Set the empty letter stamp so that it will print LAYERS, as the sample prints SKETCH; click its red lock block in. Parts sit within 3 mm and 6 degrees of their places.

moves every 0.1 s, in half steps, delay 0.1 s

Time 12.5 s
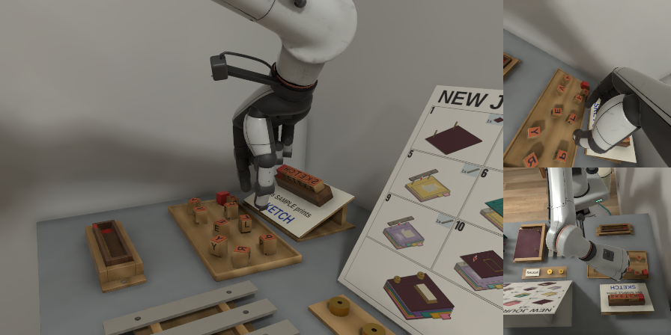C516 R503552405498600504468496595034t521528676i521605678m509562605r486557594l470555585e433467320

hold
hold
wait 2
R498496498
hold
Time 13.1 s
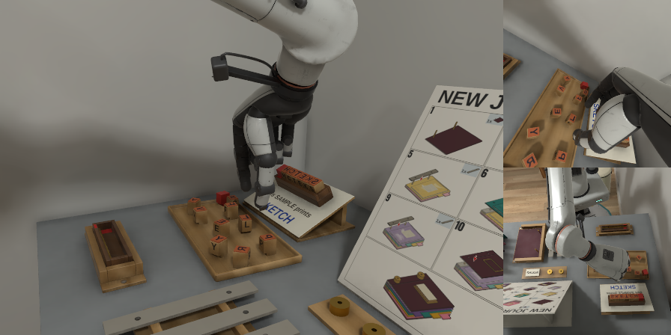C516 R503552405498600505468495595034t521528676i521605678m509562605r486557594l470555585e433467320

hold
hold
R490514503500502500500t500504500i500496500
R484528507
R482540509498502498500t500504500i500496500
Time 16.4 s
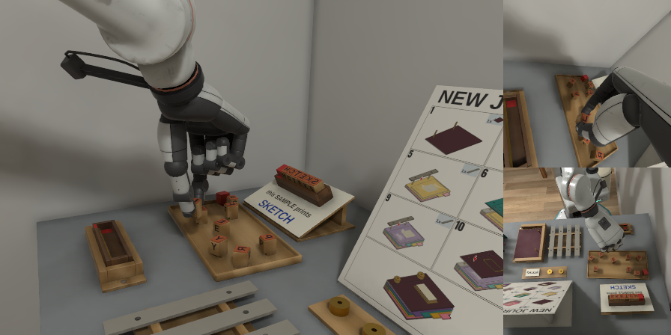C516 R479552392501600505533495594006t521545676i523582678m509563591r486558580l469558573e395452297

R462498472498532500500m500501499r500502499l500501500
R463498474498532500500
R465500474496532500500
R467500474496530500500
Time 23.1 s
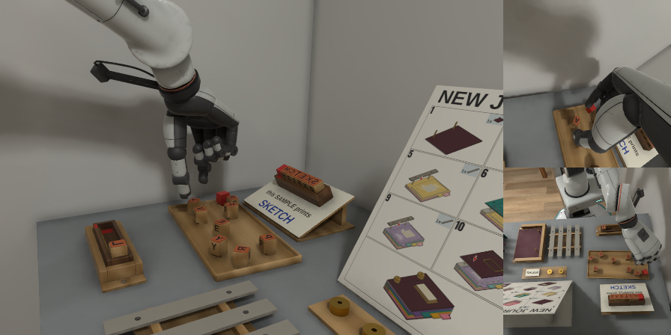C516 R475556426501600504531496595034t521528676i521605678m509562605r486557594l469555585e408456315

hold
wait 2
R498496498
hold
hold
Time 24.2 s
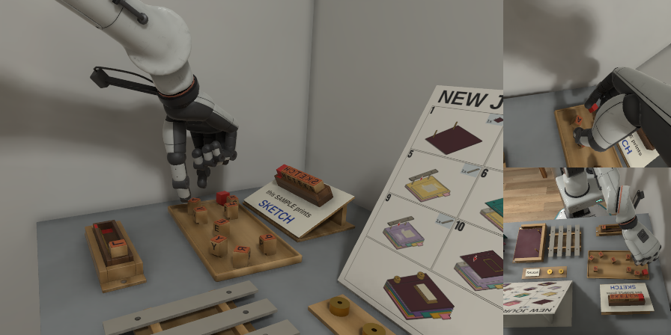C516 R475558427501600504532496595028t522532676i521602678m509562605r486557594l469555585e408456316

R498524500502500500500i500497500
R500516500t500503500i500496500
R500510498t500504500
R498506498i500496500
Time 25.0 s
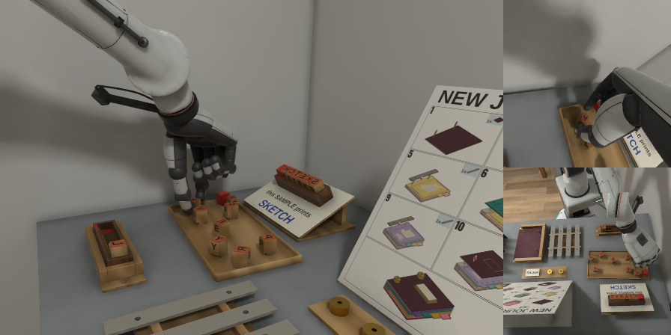C516 R474564428501600504532496595017t522540677i522596678m509562605r486557594l469555585e410457318

Rt500504500i500496500
Rt500504500i500496500
Rt500504500i500495500
Rt500504500i500495500
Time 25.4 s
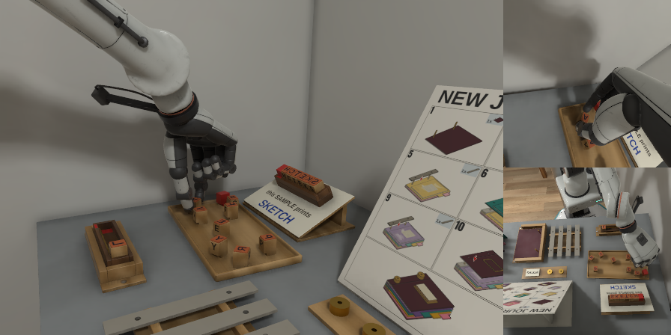C516 R474564428501600504532496595010t521545677i522591678m509562605r486557594l469555585e410457318

Rt500504500i500495500
Rt500501500i500498500
R502496498t501506498i501493498m500500499r500500499l501500499
R502496498500500498500t501514495i502485495m500500496r500500496l501501496
Rt502522492i504479492m500500495
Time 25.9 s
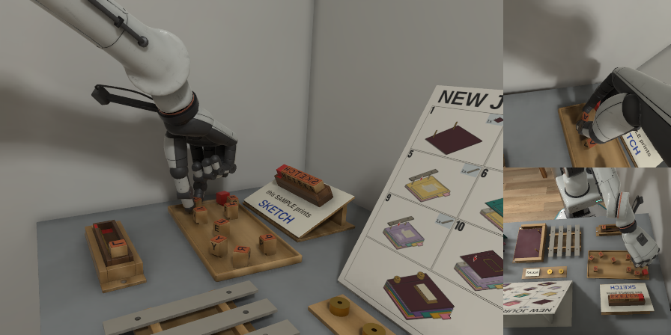C516 R475564428501600504532496595006t521548677i522588678m509562605r486557594l470555585e410457318

Rm500500495r500500496l501501496
Ri503480493m500500495r500500496l501501496
Rm500500496r500500496
R498494498m500500496r499501496l500501497
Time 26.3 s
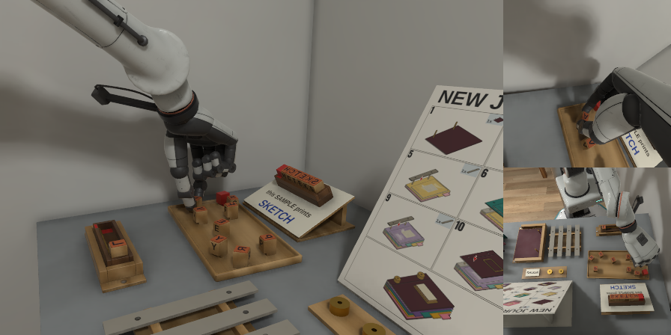C516 R475564428502600504532495595004t522549676i523586677m509562599r486557588l470557579e410457318

R498486498500500502500m500500496r499501496l500501497
R500466498
R502448496m500500496r500501496l500501497
R499446490500508500500
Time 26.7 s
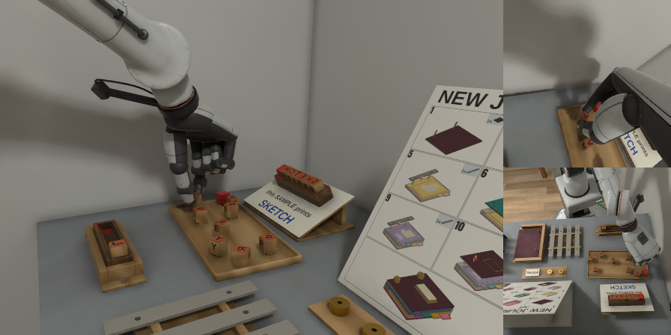C516 R475561428501600504532496595004t521549676i522586677m509562594r486558583l470558575e409457317

R499458484500516500500m500501496r500501497l500501498
R499478476498526500500r500502498
R500492468498536500500
R500498464500540500500
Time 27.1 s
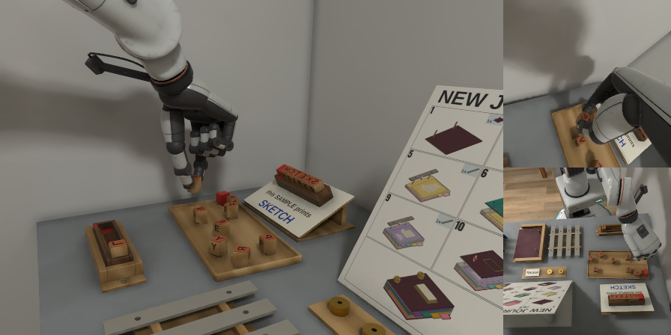C516 R475552425501600504543496590004t521549676i522586677m509563590r486559580l469559573e405455312

R500498464500540498500
R500498466498540498500
R500498466498542498500
R500500466498542498500
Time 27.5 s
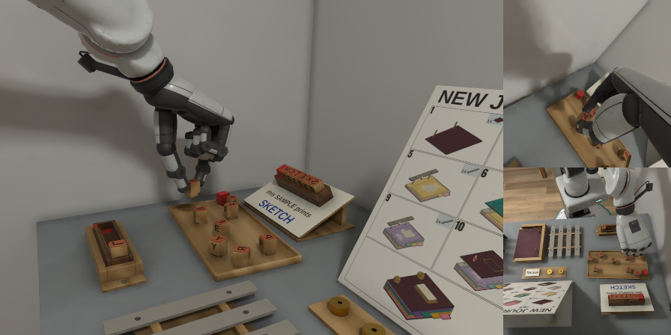C516 R475552417502600504568496573004t521549676i522586677m509563589r486560580l469559573e400453307

R502498464498542498500
R500500458498552498500
R499498450498562498500
R497498446498572498500
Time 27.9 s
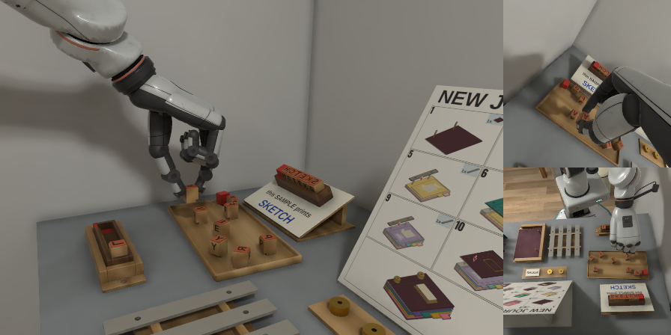C516 R475552409503600503589496546004t521549676i522586677m509563589r486560580l469559573e397453304

R495500444498580500500
R493500442496588500500
R491500444496592500500
R487500449496592500500
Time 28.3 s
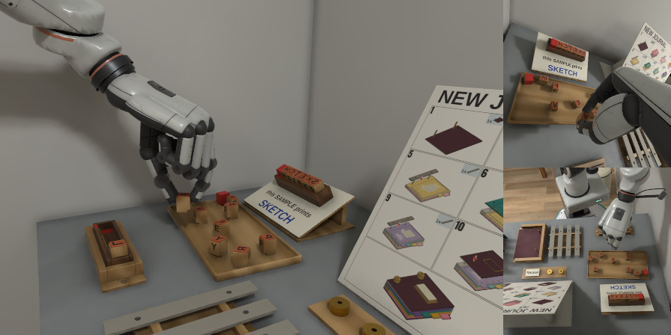C516 R474552398504600502599496489004t521549676i522586677m509563589r486560580l469559573e397453306

R484502455496590502500
R482502459496590502500
R480502465496590504500
R476502469496592504500
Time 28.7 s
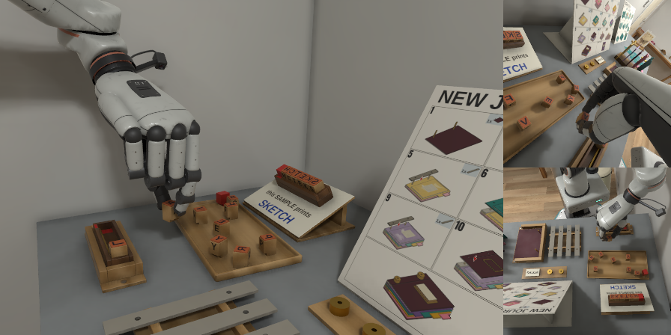C516 R471551388504600499571496429004t521549676i522586677m509563589r486560580l469559573e401456318

R473504475496592504500
R471504480496592504500
R467502484498590504500
R465502486500590504500
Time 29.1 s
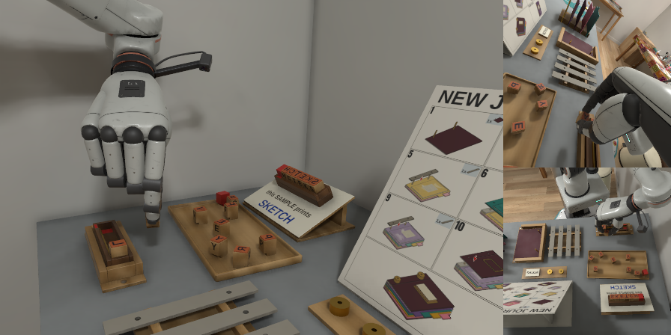C516 R465552382502600496510496401004t521549676i522586677m509563589r486560580l469559573e409461329

R463502490500592504500
R464500492500590504500
R462500494500588504500
R464500496500578504500
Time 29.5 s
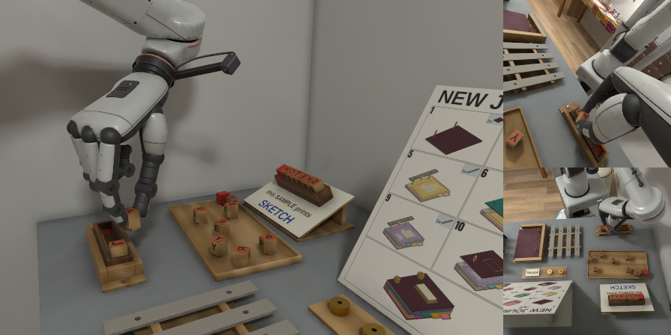C516 R458552380499600496445496416004t521549676i522586677m509563589r486560580l469559573e416464330

R472500498502562504500
R480502497502542502500
R488508499502522502500
R494514498504510502500
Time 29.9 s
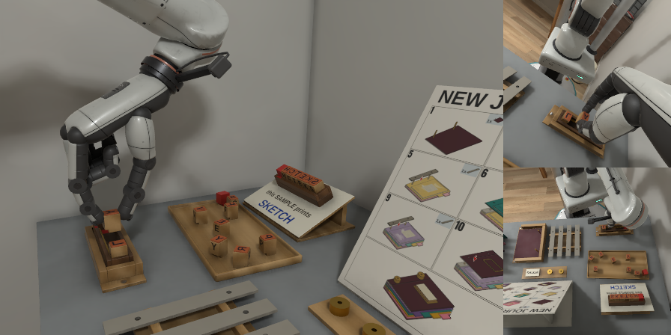C516 R452552380497600497413496450004t521549676i522586677m509563589r486560580l469559573e417462326

R498514498
R500510498
hold
hold
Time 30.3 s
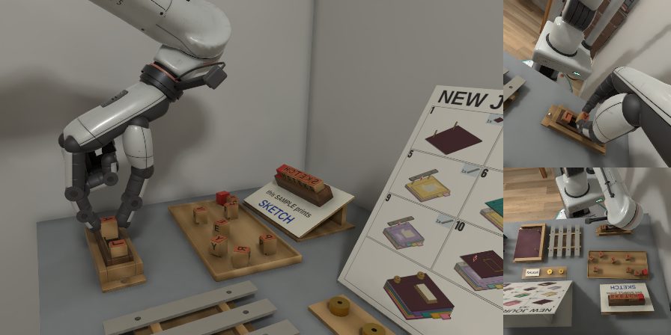C516 R451555380496600498411496454004t521549676i522586677m509563589r486560580l469559573e417462325

hold
R500500496500498500500
R502504496
R504506494500496502500
R506506492500496502500
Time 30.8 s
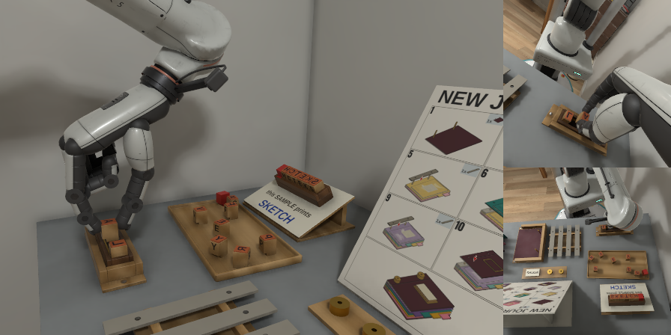C516 R451556380496600498412496453004t521549676i522586677m509563589r486560580l469559573e417462325

R506506492500496500500
R504508494500496500500
R502508496
R502506496
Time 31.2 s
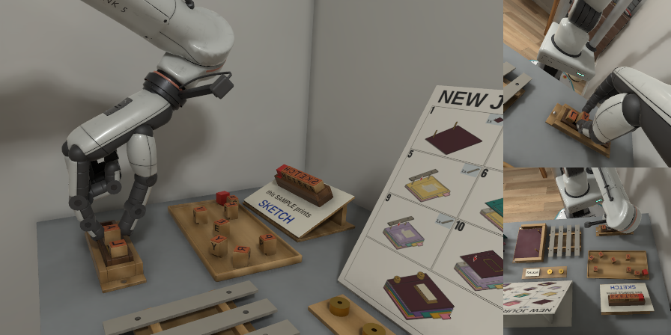C516 R453558379495600498413495450004t521549676i522586677m509563589r486560580l469559573e418463326

R504504498
R506504498
R506504496
R504506494
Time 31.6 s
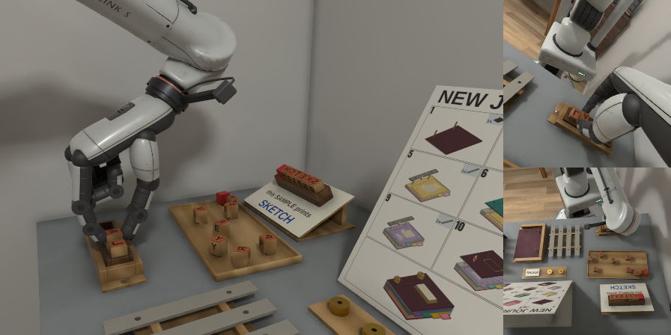C516 R453559378495600498413495450004t521549676i522586677m509563589r486560580l469559573e419463327

R502508494
R500508496
R498504498
Rt503521493m500501500r499501499
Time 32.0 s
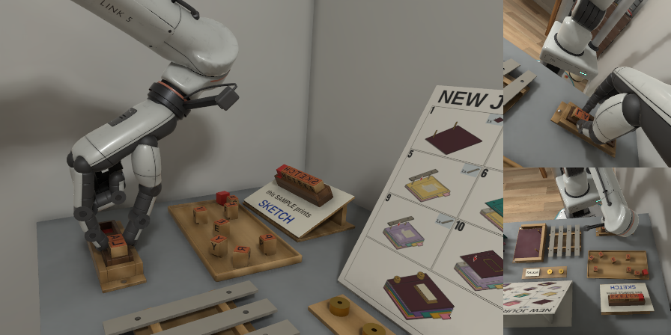C516 R454561378495600498413495450004t521549676i522586677m509563589r486560580l469559573e420463327

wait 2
R500502498t502511497i502489497
Rt500501500i500499500
Rt500499500i500501500
R500500498t500498500i500501500m500499500
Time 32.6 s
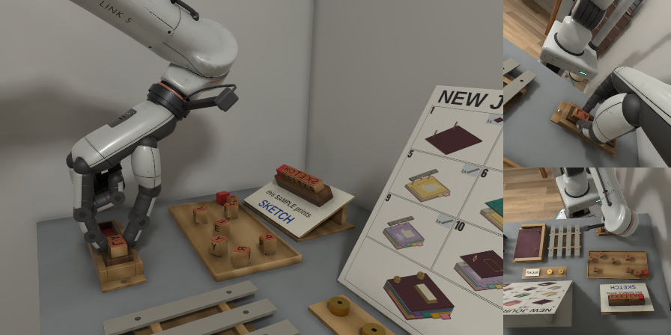C516 R454561378495600498413495450006t522549676i522587678m509564589r485561579l469559573e419463327

Rt500498500i500501500
R500496498t500498500i500502500
R500490498t500490500i499509500m500498504r500499502l500499502
R500482498t500484500i499514500m500499510r500497509l501497507
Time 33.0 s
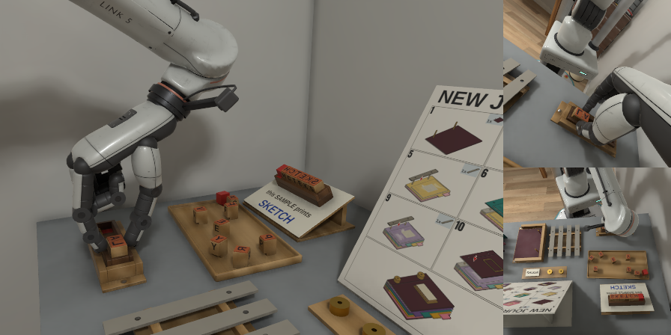C516 R454561378495600498413495450009t521546676i522589678m509563589r485561579l469559573e420463327

R498466498t500485500i500513500m499501508r500499507l501498505
R500454498500498500500i500507500m500500504r500499504l502497505
R504458500498486500500m500499507r500500503l501498504
R510474501498472500500m500499507l501498504
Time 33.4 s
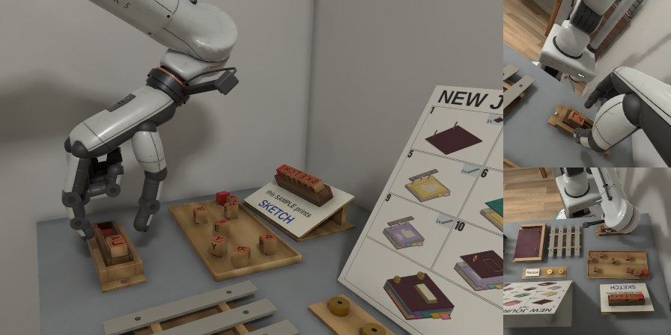C516 R454555378495600498414495450032t521530676i522604678m509563598r486559587l469556579e418462325

R516490503498450500500r500500503
R522498505500432500500r500500503l501500502
R526500507500420500500m500500501r500500503l500501502
R528500504498412498500r500500503
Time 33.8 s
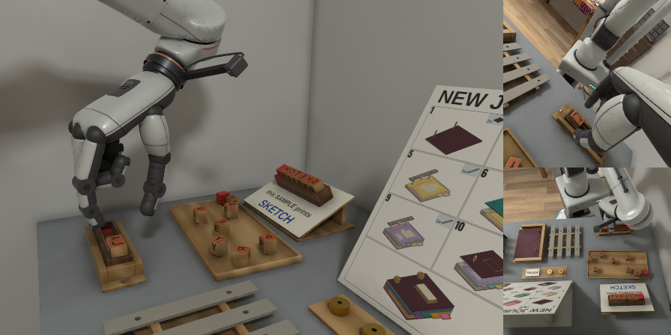C516 R458551378496600497436495423033t521529676i521604678m509562605r486558591l470554583e417463329

R528498504498410498500r500499502
R528498504498410498500
R530498504500410498500
R530498504500410498500
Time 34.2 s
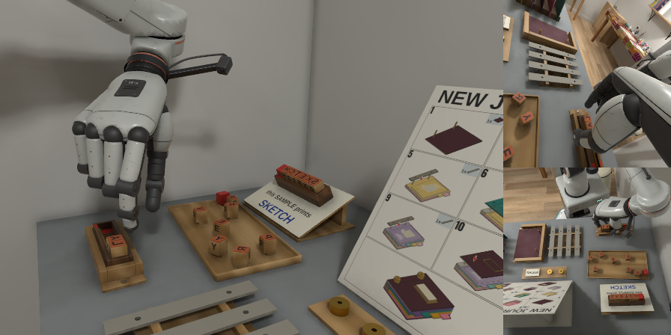C516 R464551380498600495496495400033t521529676i521604678m509561605r486557594l469555584e411462329

R530498504500410498500
R528498504500410498500
R528498504502410498500
R528498504502410498500
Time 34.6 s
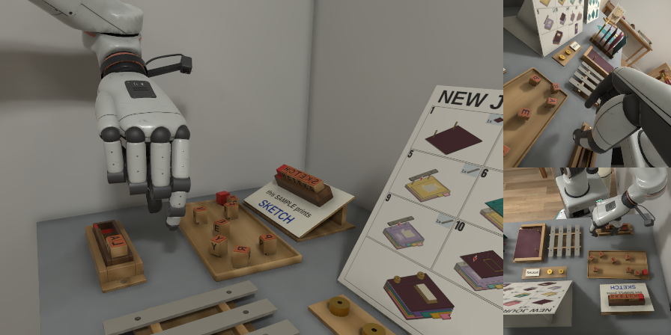C516 R471552381502600495559495420033t521529676i521604678m509561605r486557594l469555584e403456319

R528498504502410498500
R530498504502410500500
R528498502502410500500
R528498502502412500500
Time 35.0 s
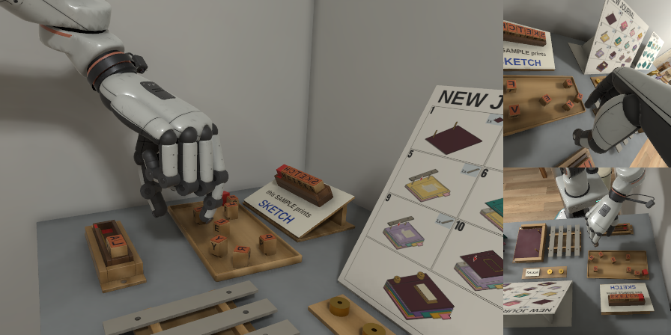C516 R477552383503600497597496474033t521529676i521604678m509561605r486557594l469555584e396452303

R522498501504428500500
R518498501504442498500
R516498503504450498500
R514500501504456500500
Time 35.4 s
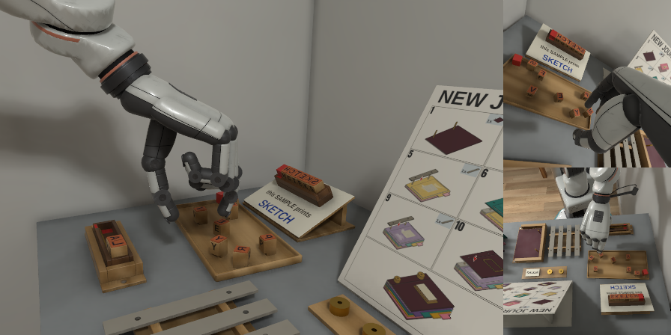C516 R483552383504600499596497529033t521529676i521604678m509561605r486557594l469555584e390452293

R514498501504462500500
R512498501504466500500
R512498501502468500500
R512498501502468500500
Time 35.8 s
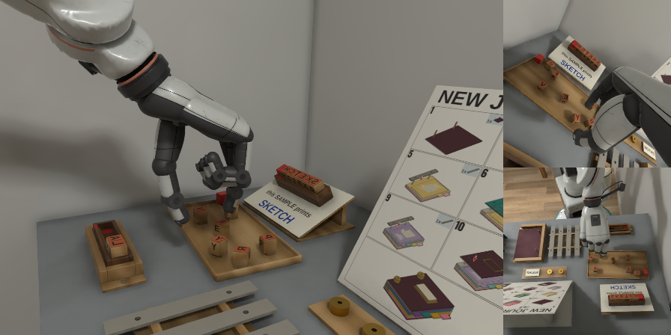C516 R486552384503600501583496556033t521529676i521604678m509561605r486557594l469555584e389452293

R512498501502468500500
R512500499502468502500
R510502501502468502500
R508506502502476500500
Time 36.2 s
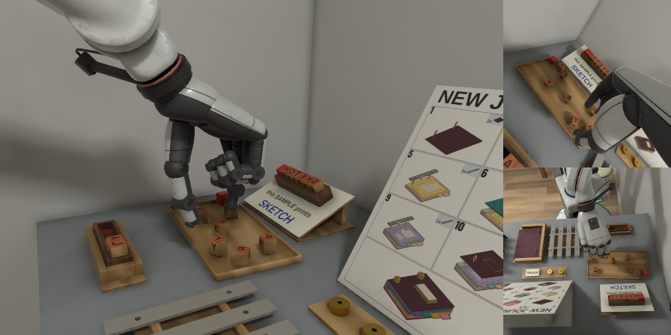C516 R488552384503600502567497574033t521529676i521604678m509561605r486557594l469555584e392452295

R504514500502488500500
R502518498
R500514498
R498508500
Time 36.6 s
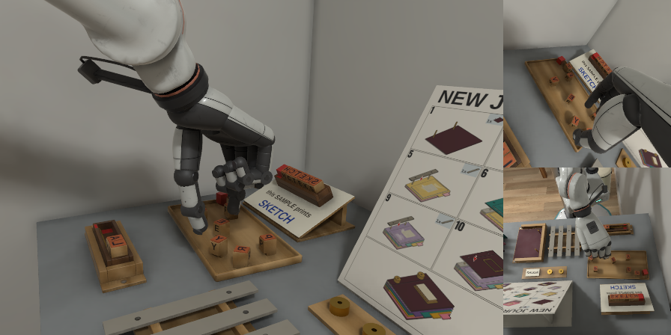C516 R490554385503600503558496582033t521529676i521604678m509561605r486557594l469555584e395452297

hold
hold
hold
R500508502t500504500i500496500
R502518504500502500500i500495500
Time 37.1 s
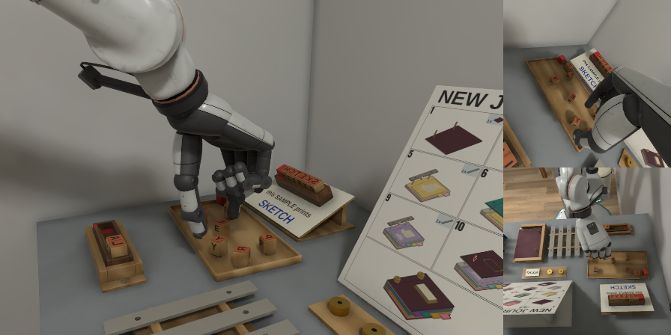C516 R489555385503600503558496581033t521529676i521604678m509561605r486557594l469555584e395452297

R500528504t500504500i500495500
R500530504502502500500t500503500i500495500
R500526502t500503500i500495500
R500518500i500495500
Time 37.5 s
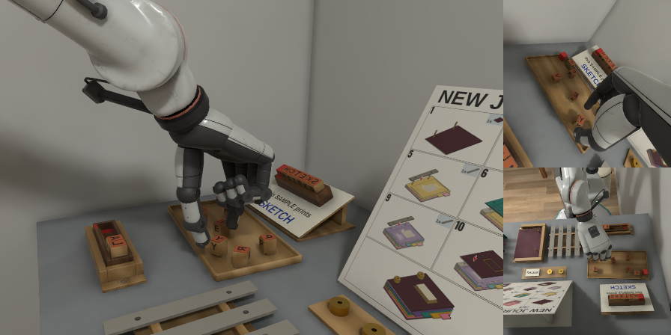C516 R490561386502600503559496581026t522533676i522599678m509561605r486557594l469555584e398452299

R500510498t500503500i500495500
R500504498t500503500i500495500
Rt500503500i500495500
Rt500503500i500495500
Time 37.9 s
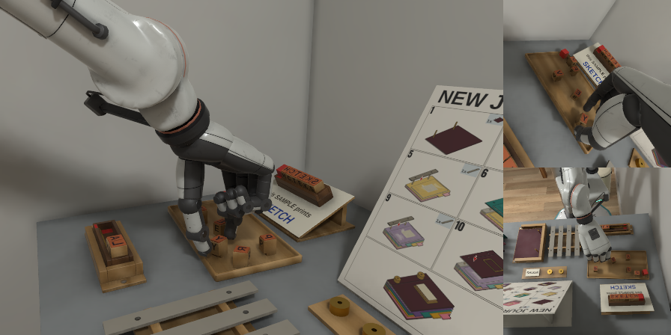C516 R490564386503600504559496581019t522537676i522593678m509561605r486557594l469555584e399453300

Rt500503500i500495500
Rt499503500i500494500
Rt499504500i500494500
Rt500504500i501494500
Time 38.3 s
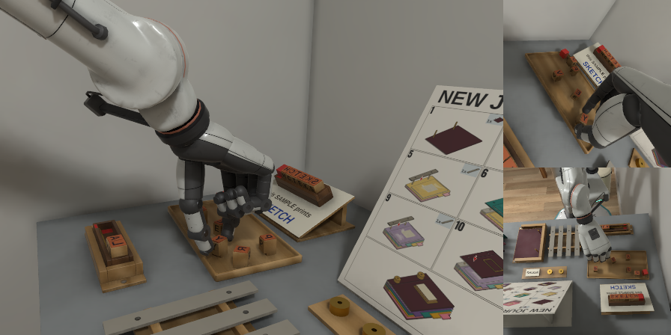C516 R490564386503600504559495581013t522540676i522587678m509561605r486557594l469555584e399453300

Rt500504500i501494500
Ri501496499
Rt501511497i502488495m500500497r500500497l501501498
R500492500500498500500t502519494i503481492m500499495r500500496l501501496
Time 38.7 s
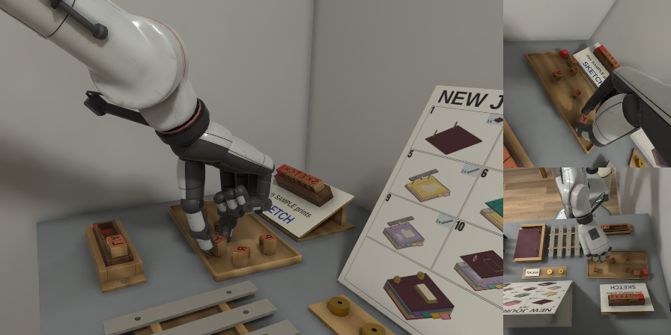C516 R490564386503600504559495581008t521542677i523582679m509561605r486557594l469555584e399452300

R500482500t502522493i503479492r500500496
R500460500t502522493i503479492m500500495r500500496l501501496
R496444498m500500495r500500496l501501497
R484448497500506500500r500501496l501501497
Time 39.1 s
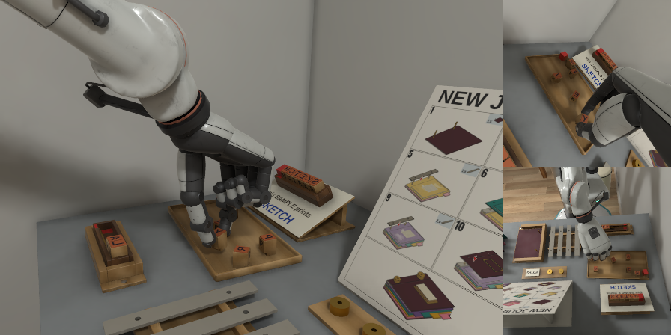C516 R490560386503600504558495581006t521544676i523581678m509561600r486557589l470556580e398452299

R470464496500512500500m500500496r500501496l500501497
R450484495498516502500m500500496r500501496l500501497
R438494493498520500500
R432500494498522500500m500500496r499501497l500501497
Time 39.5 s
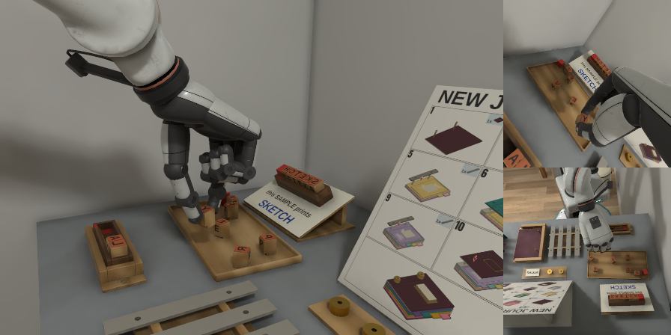C516 R484552386503600504564496576006t521544676i523581678m509562594r486558584l470558576e390452293

R432500494500524500500
R432500494500524500500m500501497r499502498l500501498
R432498494500522502500
R432498494498522502500t503521494m500502498r500502498
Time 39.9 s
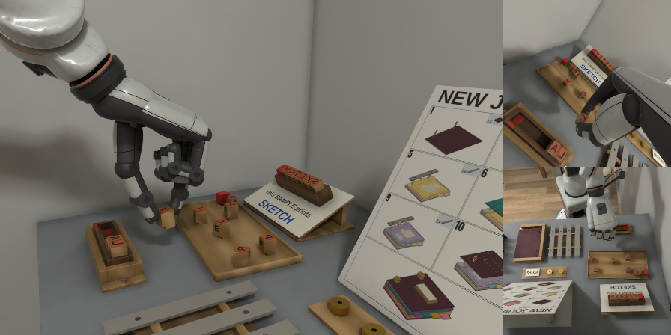C516 R468552384504600503577495564006t521544676i523581678m510562591r486559581l469559573e381453283

R430500494498524502500
R434502494498524500500
R454510497500516500500
R478518499500508502500
